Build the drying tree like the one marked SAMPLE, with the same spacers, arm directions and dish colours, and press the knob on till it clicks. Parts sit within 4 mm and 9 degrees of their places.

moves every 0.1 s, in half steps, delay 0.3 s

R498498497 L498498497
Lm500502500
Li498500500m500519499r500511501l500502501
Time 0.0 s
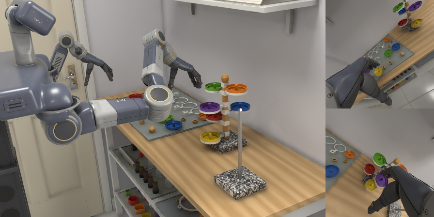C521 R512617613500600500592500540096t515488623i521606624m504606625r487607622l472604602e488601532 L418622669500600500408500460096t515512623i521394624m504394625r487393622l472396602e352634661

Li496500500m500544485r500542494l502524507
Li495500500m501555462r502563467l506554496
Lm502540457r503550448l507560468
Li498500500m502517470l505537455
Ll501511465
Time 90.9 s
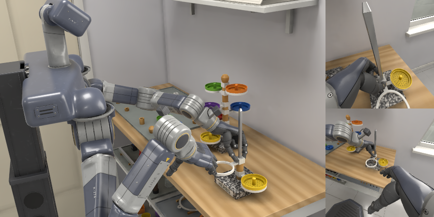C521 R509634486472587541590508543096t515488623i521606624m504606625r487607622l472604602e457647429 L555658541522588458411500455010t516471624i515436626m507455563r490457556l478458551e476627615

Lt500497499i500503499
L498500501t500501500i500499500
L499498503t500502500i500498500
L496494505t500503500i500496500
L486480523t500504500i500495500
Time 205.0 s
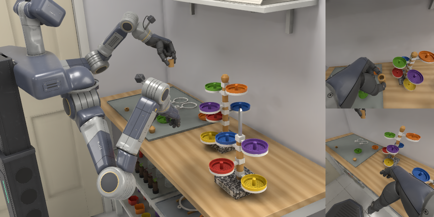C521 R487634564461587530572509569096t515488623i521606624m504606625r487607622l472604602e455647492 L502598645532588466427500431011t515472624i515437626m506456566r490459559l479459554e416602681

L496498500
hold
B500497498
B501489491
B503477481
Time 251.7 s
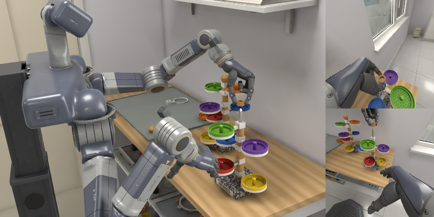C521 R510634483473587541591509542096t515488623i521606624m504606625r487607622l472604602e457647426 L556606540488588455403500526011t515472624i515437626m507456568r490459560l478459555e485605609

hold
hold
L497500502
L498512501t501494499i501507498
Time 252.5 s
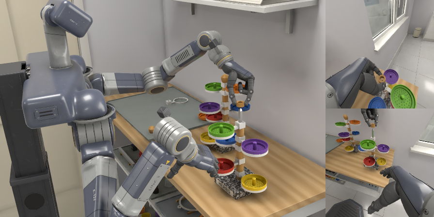C521 R510634483473587541591509542096t515488623i521606624m504606625r487607622l472604602e457647426 L556609541488588455403500526011t516472625i516437626m507456568r490459560l478459555e484608610

L497542499e495528503
L496538500e494522506
L497526502e495518503
L497514502
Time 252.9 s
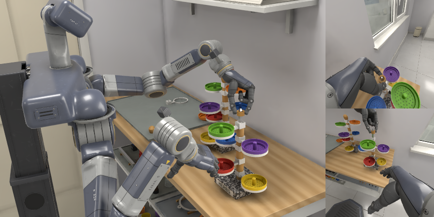C521 R510634483473587541591509542096t515488623i521606624m504606625r487607622l472604602e457647426 L556618541488588455403500526011t516473625i516437626m507456567r490458559l479459554e483613612

hold
hold
L497498502t500496499i500504499
Lt499500500i500500501
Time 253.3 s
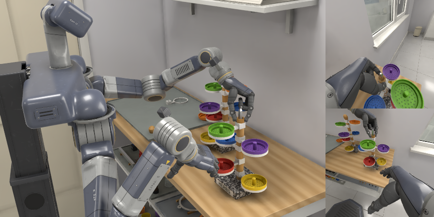C521 R510634483473587541591509542096t515488623i521606624m504606625r487607622l472604602e457647426 L556621541488588455403500526011t516473625i516437626m507456567r490458559l479459554e482615612

L498496501t500502500i500498500
L499492506t500503500i500497500
L503480524t500504500i500496499
L505468549t500507500i500492500m500500502r500501502l500500501
L487470574500492500500t500504500m500500505r500502503l500502503
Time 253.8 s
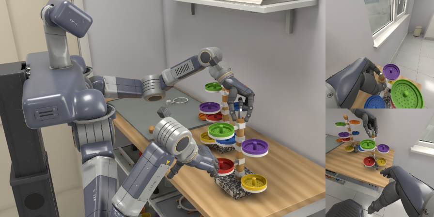C521 R510634483473587541591509542096t515488623i521606624m504606625r487607622l472604602e457647426 L556621541488588455403500526013t516474625i515436626m507456567r490458559l479459554e482615612

L464482590500484500500i500496500m500500505r500501505l500501504e466510563
L444500596498480501500t499499499m500500504l501501504e450528576
L432510592498476501500m500500503r500500502l501500502e440538575
L428516589500474500500r500500502l500500501e433544567
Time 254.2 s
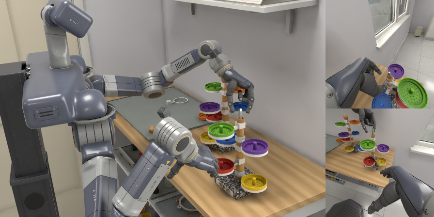C521 R510634483473587541591509542096t515488623i521606624m504606625r487607622l472604602e457647426 L556616553490588455402500522023t516480625i515428626m507456570r490460562l478461556e478614620

L427516588501476502500l500500501e431540559
L427516588501476502500e427540553
L427516588500474500500e424536548
L427516588500474500500
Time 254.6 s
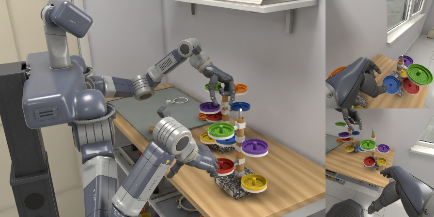C521 R510634483473587541591509542096t515488623i521606624m504606625r487607622l472604602e457647426 L542618573499588453400500503022t515479624i515427626m507456574r490460565l479461559e464623636

L428518589501476502500
L433518589501476502500
L437522588499476503500
L448528594498478501500e419534510
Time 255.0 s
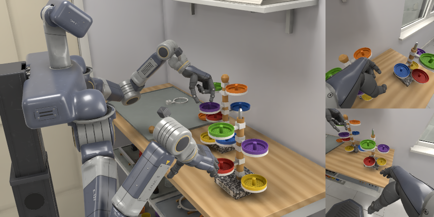C521 R510634483473587541591509542096t515488623i521606624m504606625r487607622l472604602e457647426 L527622592508588454401501484022t515479624i515427626m507456574r490460566l479461560e447632645

L461534600500482500500
L480542600501486502500
L499550597501490502500
L518554593500494500500
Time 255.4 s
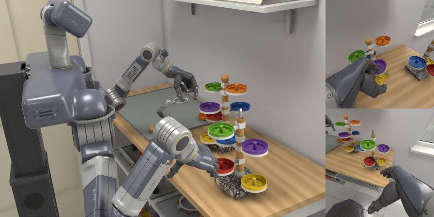C521 R510634483473587541591509542096t515488623i521606624m504606625r487607622l472604602e457647426 L515627612516588455406500467022t515479624i515427626m507456574r490460566l479461560e429640646

L529556588
L537558586e502502499
L542558582e511494503
L545558583e521490503
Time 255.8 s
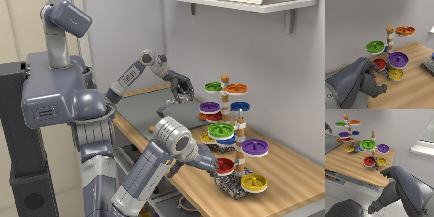C521 R510634483473587541591509542096t515488623i521606624m504606625r487607622l472604602e457647426 L516639633518588456408499461022t515479624i515427626m507456574r490460566l479461560e424645644

L545558580502502499500e528486504
L543556577
L539550570
L531536554
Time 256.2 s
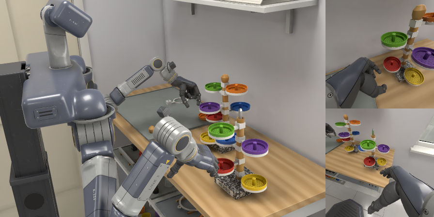C521 R510634484473587541591509542096t515488623i521606624m504606625r487607622l472604602e457647426 L526652652518588456408499461022t515479624i515427626m507456574r490460566l479461560e427643645

L521522534502500499500
L510508515
hold
hold
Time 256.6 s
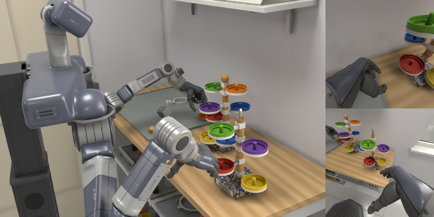C521 R510634484473587541591509542096t515488623i521606624m504606625r487607622l472604602e457647426 L533662665517588456407499462022t515479624i515427626m507456574r490460566l479461560e434640645

hold
hold
hold
hold
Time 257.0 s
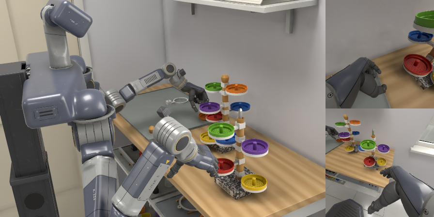C521 R510634484473587541591509542096t515488623i521606624m504606625r487607622l472604602e457647426 L534663667517588456407500462022t515479624i515427626m507456574r490460566l479461560e435639645

L500498496
hold
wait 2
B500502501
B500510502
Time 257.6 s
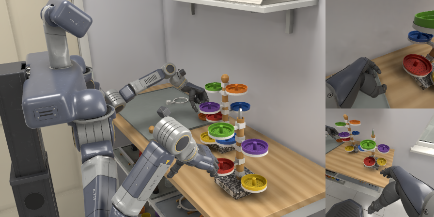C521 R510634484473587541591509542096t515488623i521606624m504606625r487607622l472604602e457647426 L534663666517588456407500462022t515479624i515427626m507456574r490460566l479461560e435640645

B499521503
B498532503
B498541504
B498550506
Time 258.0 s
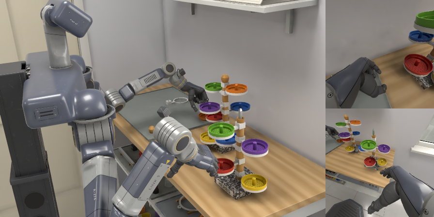C521 R509634487472587542590509542096t515488623i521606624m504606625r487607622l472604602e456647430 L533662670517589457408500462022t515479624i515427626m507456574r490460566l479461560e433640649

B497556507
L498500501 B496561507
B497564507
B497565507
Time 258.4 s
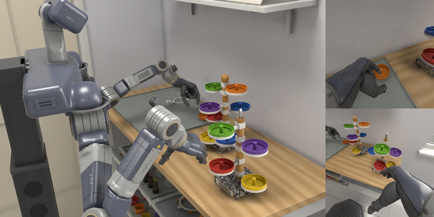C521 R502634509472587541590509544096t515488623i521606624m504606625r487607622l472604602e450647450 L522663692518588457408500460022t515479624i515427626m507456574r490460566l479461560e423640669

B497564507
B496562507
B497557507
B497551506
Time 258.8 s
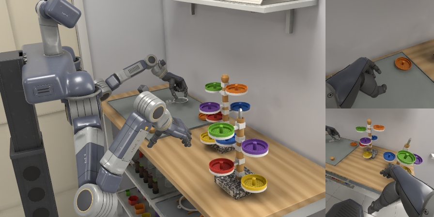C521 R492634538471587540589509545096t515488623i521606624m504606625r487607622l472604602e441647478 L509663721519588457409500458022t515479624i515427626m507456574r490460566l479461560e410640696

B498543505
B498534503
B499524502
B500513502
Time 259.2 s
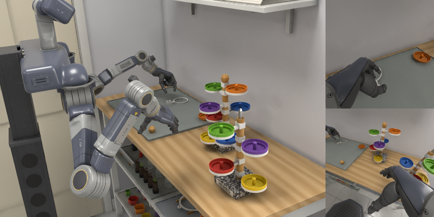C521 R483634561471587539588509547096t515488623i521606624m504606625r487607622l472604602e434647500 L496663745520588457410500457022t515479624i515427626m507456574r490460566l479461560e399640717

hold
hold
hold
hold
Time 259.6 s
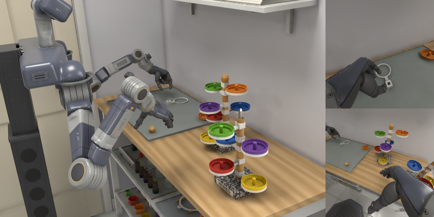C521 R481634568470587539588509548096t515488623i521606624m504606625r487607622l472604602e432647506 L493663752520588457410500456022t515479624i515427626m507456574r490460566l479461560e395640723

hold
hold
hold
hold
